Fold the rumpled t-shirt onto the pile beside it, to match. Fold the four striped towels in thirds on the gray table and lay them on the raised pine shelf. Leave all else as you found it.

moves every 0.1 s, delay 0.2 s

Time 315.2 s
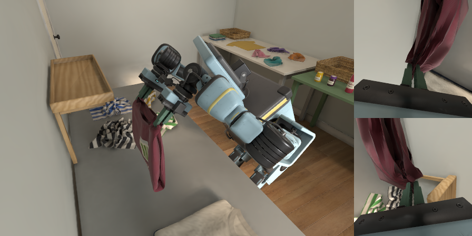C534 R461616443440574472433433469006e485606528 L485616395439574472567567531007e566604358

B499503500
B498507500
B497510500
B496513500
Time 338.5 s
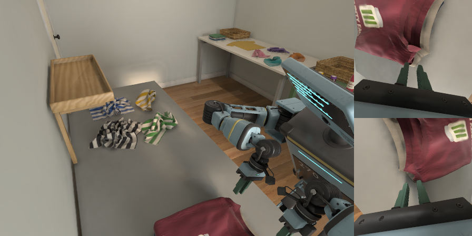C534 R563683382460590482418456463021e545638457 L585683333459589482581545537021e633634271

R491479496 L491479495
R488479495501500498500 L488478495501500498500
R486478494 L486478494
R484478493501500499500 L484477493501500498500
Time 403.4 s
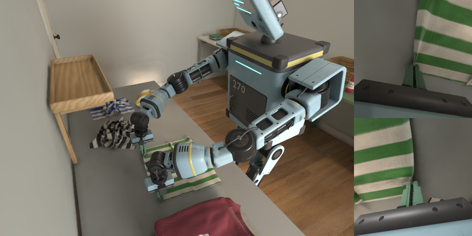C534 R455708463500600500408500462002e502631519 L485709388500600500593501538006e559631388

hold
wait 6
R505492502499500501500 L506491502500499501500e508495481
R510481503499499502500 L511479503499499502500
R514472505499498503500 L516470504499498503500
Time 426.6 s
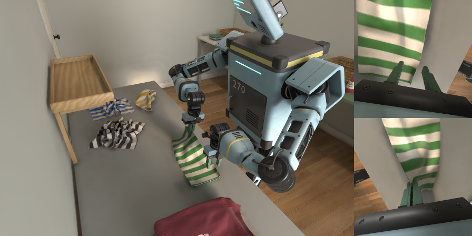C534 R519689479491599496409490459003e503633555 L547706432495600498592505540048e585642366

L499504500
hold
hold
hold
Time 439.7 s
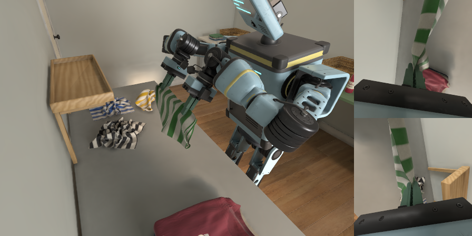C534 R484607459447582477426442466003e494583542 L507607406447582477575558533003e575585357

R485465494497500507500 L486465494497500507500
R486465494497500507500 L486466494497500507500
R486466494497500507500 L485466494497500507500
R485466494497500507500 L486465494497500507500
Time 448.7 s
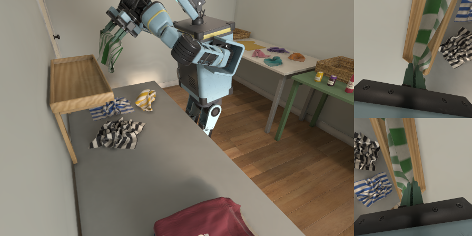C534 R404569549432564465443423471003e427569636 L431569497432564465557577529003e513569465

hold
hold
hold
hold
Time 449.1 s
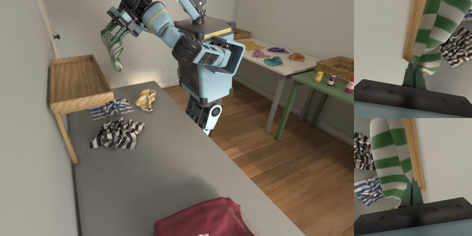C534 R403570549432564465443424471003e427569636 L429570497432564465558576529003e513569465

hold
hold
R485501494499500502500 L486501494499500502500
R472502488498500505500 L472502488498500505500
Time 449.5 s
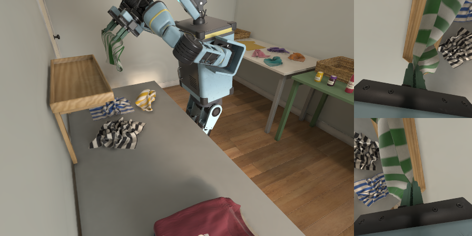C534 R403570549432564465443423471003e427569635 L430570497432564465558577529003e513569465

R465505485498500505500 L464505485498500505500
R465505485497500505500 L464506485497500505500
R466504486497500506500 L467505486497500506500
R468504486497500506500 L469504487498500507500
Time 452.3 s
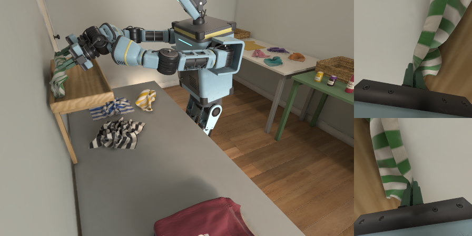C534 R346594522418541459464409481003e428589610 L372594470419541459537591519003e492588483

R520514510504500491500 L520515509504500491500
R520516510504500491500 L520516509504500491500
R517516509505500491500 L518516509505500491500
R517515508505500490500 L517515508505500491500
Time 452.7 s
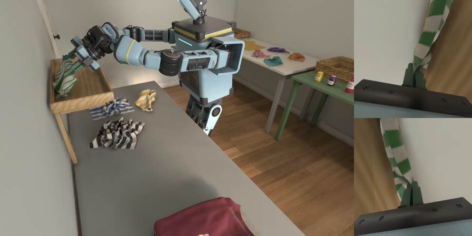C534 R354601526424553462452415476003e426589616 L380601474425553461548585524003e495589478

R516515508505500490500 L516516508505500490500
R516516509505500490500 L516516508505500490500
R516516508505500490500 L516515508505500490500
R515515507505500491500 L515514507505500490500
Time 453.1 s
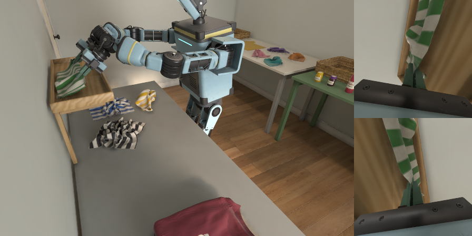C534 R361607529433566466441425470003e426590618 L388608477433566466559575530003e497590476

R509508505503500494500 L510508504
R503502502 L504503502501500498500
L500501500500500499500
L499500500
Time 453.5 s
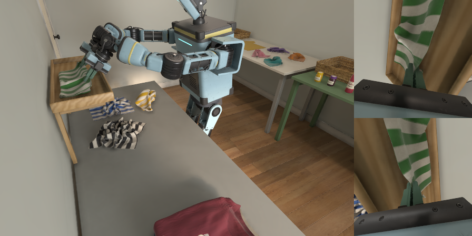C534 R366612532440574470434433467003e426590618 L393612480440574470566567534003e497591475

hold
R500500500
hold
L500500500
L499501500
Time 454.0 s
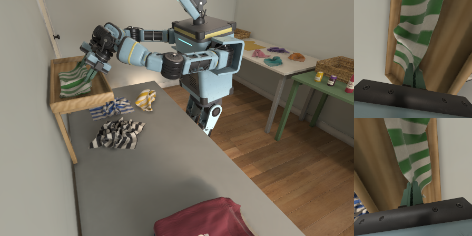C534 R366612532440574470434433467003e426590618 L393612480440574470566567534003e497590476

hold
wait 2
R503503502502500497500 L503502501501500497500
R506506503503500495500 L507506503503500495500
R507507503503500494500 L508507504503500494500
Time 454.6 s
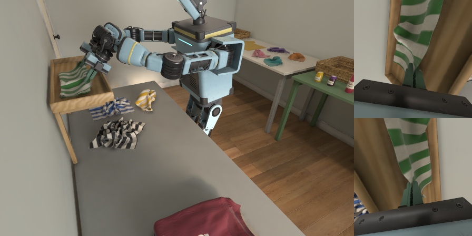C534 R366613532441575470433433466003e426590618 L392613480441575470567566534003e496591476

R507507504503500493500 L508508503503500493500
R507507503504500493500 L507507503503500493500
R507506503504500494500 L507506503503500494500
R504504502 L505504502
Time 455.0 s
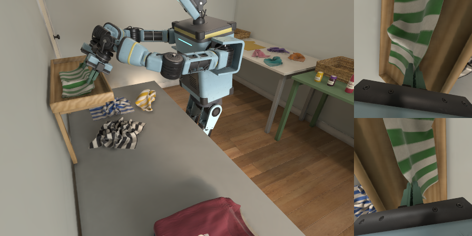C534 R369615534448581473428442463003e426590617 L396616481448581473572559536003e496591477

L502502501501500499500
R500500501500500499500
hold
hold
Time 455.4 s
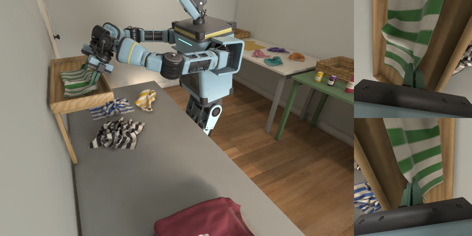C534 R371617534451584476425446462003e426590616 L397617482451584475575555538003e496591477

hold
hold
R500500500500500500510 L500500500501500499510
R501500500501500499513 L500500500501500498513
R502500500501501498500 L501499501501500497500
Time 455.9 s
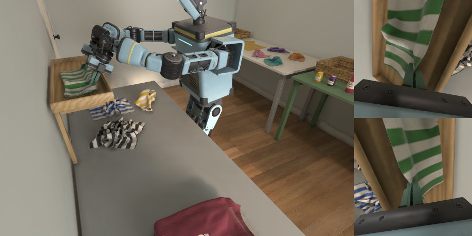C534 R371617534452584476425446462012e426590616 L397618482452584476575554538009e496591477

R502499501501501498500 L502499501501500497500
R504499502502500497500 L504499502502500497500
R506498503502500496500 L506498503502500496500
R508497504502500495500 L508496504502500495500
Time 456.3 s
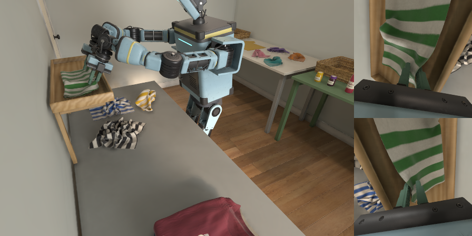C534 R372617535455586478423449461016e427590615 L398617483455587478577550539016e495590478

R509495505502500495500 L509495504502500495500
R509494504503500495500 L509495504503500495500
R507493503503500495500 L507494504503500495500
R503490501 L503490502
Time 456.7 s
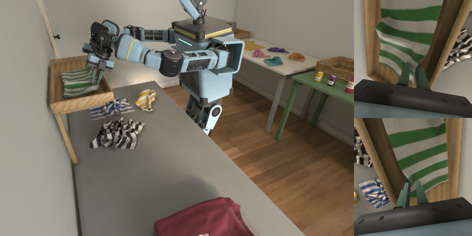C534 R375615537461590481420456460016e427588614 L402615484462590481580543541016e495588479

R500487500 L500487500
R499485500 L499484499
R498483499 L498483499
R495481498498500503500e502487499 L496481498498500503500
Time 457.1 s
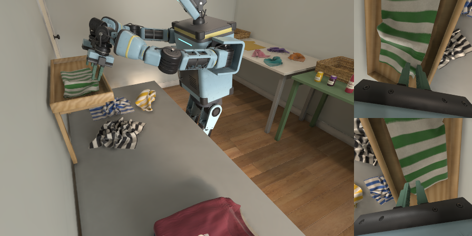C534 R376609537463591482418459459016e428585612 L402610485464591482581540542016e494585481

R493481496497500506500 L493482497497500506500
R489481496496500508500 L489482495496500508500e502490500
R486481493496500508500 L486480493496500508500
R483480492496500508500 L484480492496500508500
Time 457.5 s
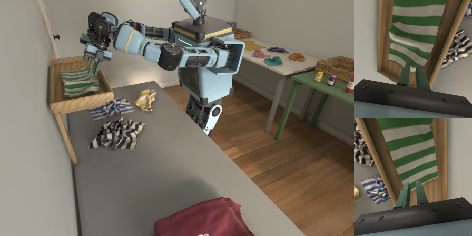C534 R373601535457588478422452461016e429580612 L399602483457588479578548540016e494581482

R483482491497500507500 L483482492496500507500
R489489494498500505500 L489489494498500505500
L496496498
R500500500
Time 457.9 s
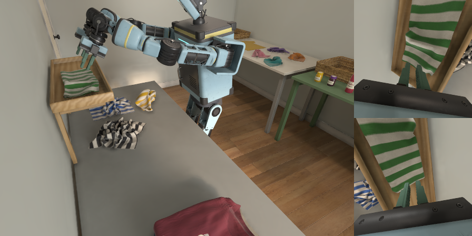C534 R367594532449582474427443463016e431577609 L393595480449582475573557537016e492577485

hold
R501499501 L500500500499501500503
R504500505 L498502497495506498500
R508500509 L497505494491512497500
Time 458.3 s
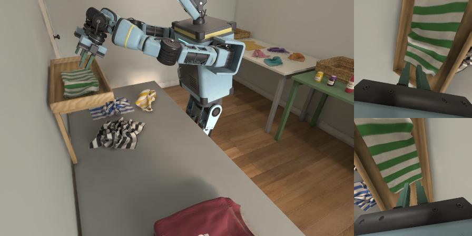C534 R367594532448582474427442463016e431577609 L393595480449582474573557536019e493578485

R509500511 L497507493489515497500
R510499511 L498507492489516497503
R510499511 L498507492489515496500
R510499512 L498506492489515496500
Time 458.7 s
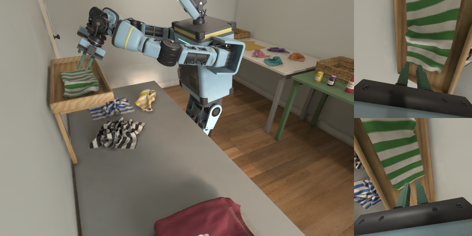C534 R371594537448582474427442463016e428578616 L392597477447581473581557512022e493579484

R509499512 L497506493489515497500
R510499511 L497506492489515497504
R510500510 L497507492489515497500
R510500511 L498506493489515497500
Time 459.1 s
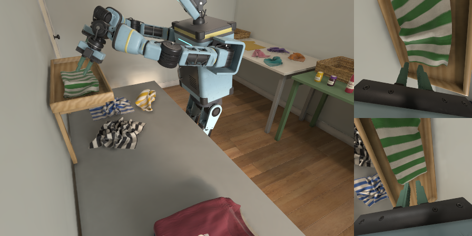C534 R375593542448582474427442463016e426579622 L391600474446579472584552485026e494580482

R510499511 L497506493489515497500
R509499511 L497506493489515496504
R509499511500500499500 L497507492489515496500
R509500512e499498515 L498507492489515497500
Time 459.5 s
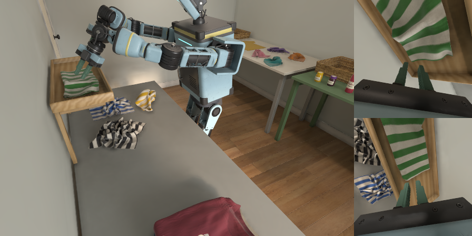C534 R379593546448582474427442463016e425580628 L390603471444577471580543458030e494582481

R510499511 L498507493489515497500
R510499511 L497506493489516497504
R510499511 L497506493489515497500
R510499511 L497506492489515496500
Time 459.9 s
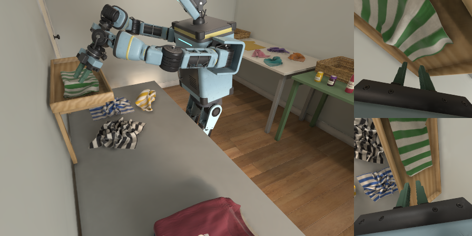C534 R383593551449582474427443463016e424580634 L389606468441576472569530434034e495584479

R510499511 L497506493489515496500
R510499511 L498506493489515497504e503500496
R509500512 L498507493489515497500e503500495
R509499510 L498505494489514497500
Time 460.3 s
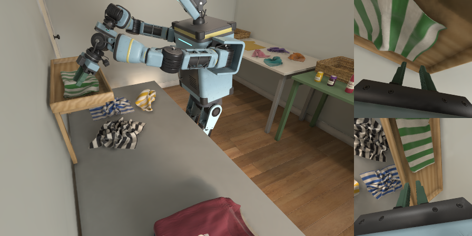C534 R388592556449582474427443463016e424580639 L388608464439575473554513417038e496584478

R505500506 L498504496493509498500
R502499502
hold
L500501500
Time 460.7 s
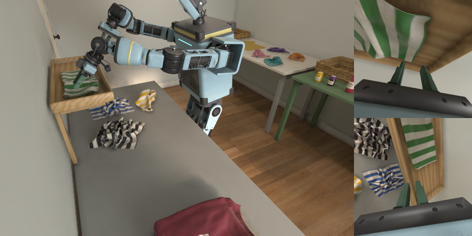C534 R390592559449582474427443463016e424580642 L387610462438574473542503409038e496585477

hold
hold
L499507501
L499514501
L498517500
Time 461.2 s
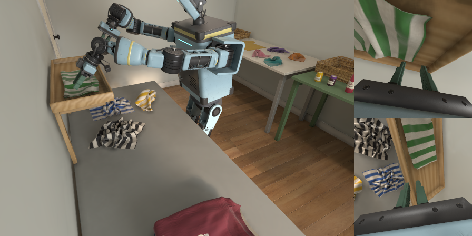C534 R390592559449582474427443463016e424580642 L387611463438574473542503409038e496585477

L498516500501500500503
L498516501
L498515501
L499509500
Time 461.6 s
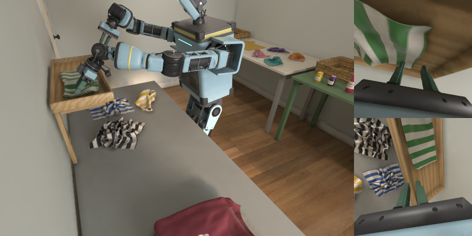C534 R390592559449582474427443463016e424580642 L386618463438574474542504409041e496589477

hold
hold
hold
hold
hold
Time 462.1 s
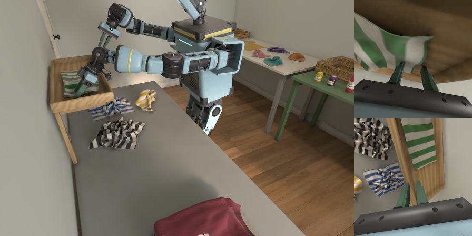C534 R390592559449582474427443463016e424580642 L386620463438574474542504409041e496590477

L500502500
L500503500
L500503500
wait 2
L500503500500500499493
L499503501500500499488
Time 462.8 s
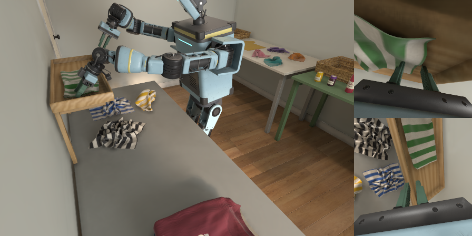C534 R390592559449582474427443463016e424580642 L386621463438574474542504409041e496591476

L499503501
L499503501500500499490
L499503502500500499490
L499503501500500499497
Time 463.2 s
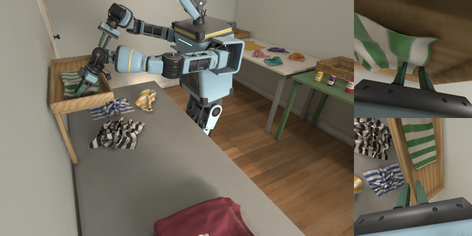C534 R390592559449582474427443463016e424581642 L386620464438574474542504409020e496591477

L499503502
L499503502500500499492
L499503503
L499504501500500500497
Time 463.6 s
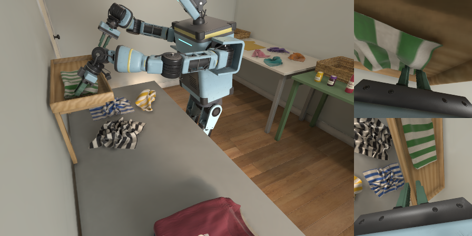C534 R390592559449582474427443463016e424581642 L385620464438574474542504409009e495590478

L499504502500500500500
L499504501500500499504
hold
hold
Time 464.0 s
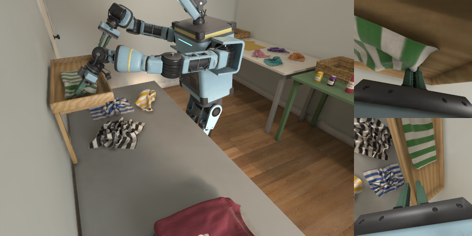C534 R390592559449582474427443463016e424580642 L385620465438574474542504409005e495591478

L499504501500500499495
hold
hold
hold
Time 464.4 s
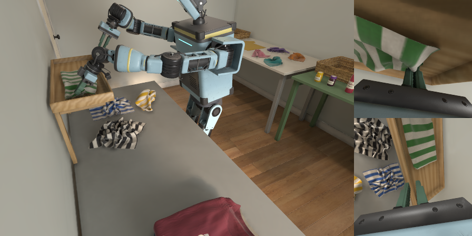C534 R390592559449582474427443463016e424580642 L385620465438574474542503409003e495590478

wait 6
L500499499
L501495497
L502492495
L503491495
L503492495
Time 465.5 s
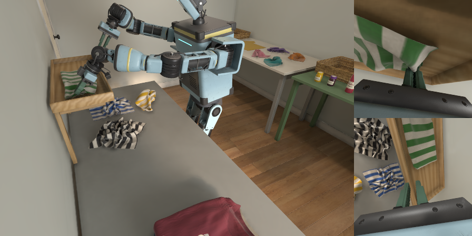C534 R390592559449582474427443463016e424580642 L385619464439575474542503409003e495589478

L502493495
L501494494
L502495494
L502496493
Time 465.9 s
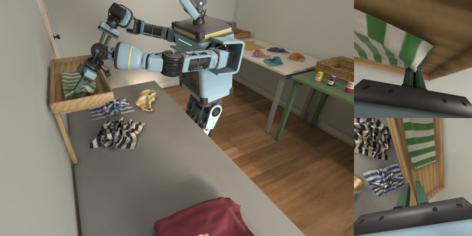C534 R390592559449582474427443463016e424580642 L386616462439574474542503409003e496588477

L502497493
L502499495
L501500498
hold
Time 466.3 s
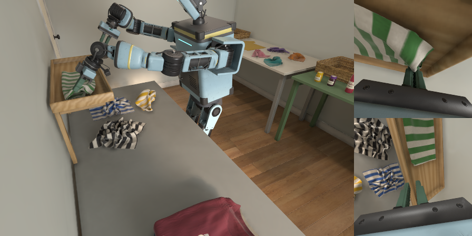C534 R390592559449582474427443463016e424580642 L387614459439574474542503409003e496587476

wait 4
L500501500
hold
hold
hold
L500490502
L500480505
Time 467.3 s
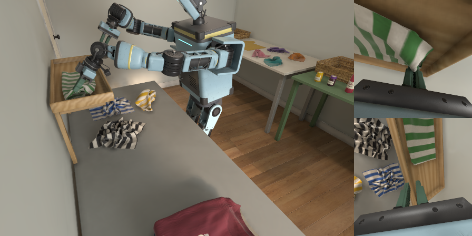C534 R390592559449582474427443463016e424580642 L387614459439574474542503409003e496587476

L500475507
L500478507
L500480508
L500481508
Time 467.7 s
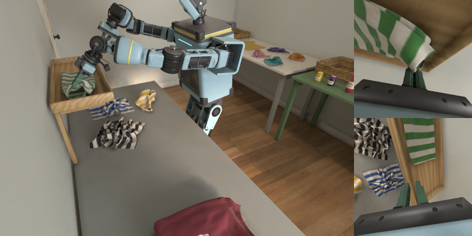C534 R390592559449582474427443463016e424580642 L387606461439575474542503409003e495583479

L500482508
L499482509
L499483510
L500485510
